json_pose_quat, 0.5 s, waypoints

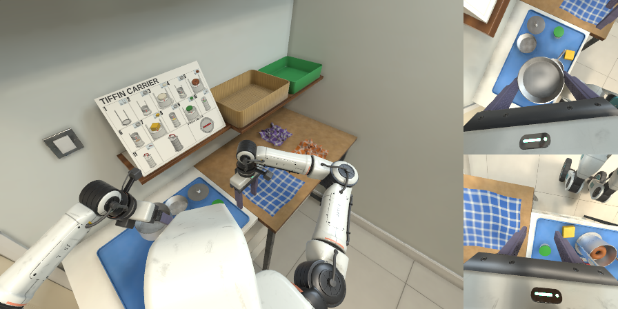R 414 -338 178, 0 0 -100, -13 99 0, 74. L 490 -5 291, 22 -26 -94, -76 -65 0, 112. Base. Camera 38 -4 900, 59 -43 -69, -62 -78 -5
{"right": {"position": [0.414, -0.338, 0.178], "rotation": [0.000, 0.067, -0.998, 0.002], "gripper": 0.074}, "left": {"position": [0.490, -0.005, 0.291], "rotation": [0.073, 0.894, -0.414, 0.154], "gripper": 0.112}, "base": [0.000, 0.000, 0.000]}

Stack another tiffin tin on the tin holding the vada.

{"right": {"position": [0.414, -0.337, 0.178], "rotation": [-0.001, 0.061, -0.998, 0.002]}, "left": {"position": [0.468, -0.062, 0.291], "rotation": [0.077, 0.884, -0.433, 0.157], "gripper": 0.106}}
